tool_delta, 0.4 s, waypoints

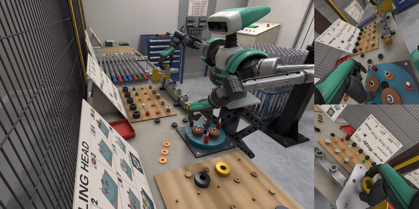R 67 324 1117, 0 100 -1, -86 0 -50, 39, tips 15 19 124, 23 73 125, 6 74 125, -10 43 55, -22 42 51. L 177 400 570, 1 100 0, 75 0 -66, 39, tips 15 -10 124, 15 -84 125, 6 -44 74, -10 -40 66, -21 -39 59. Base. Camera 480, 1 48 88, 100 -1 0

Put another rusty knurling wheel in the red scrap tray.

R500500499500500500485t503534489i498482495m500483494r500500500l500500500 L499505528500500500501t500500500i500500500m500500500r500500500l500500500
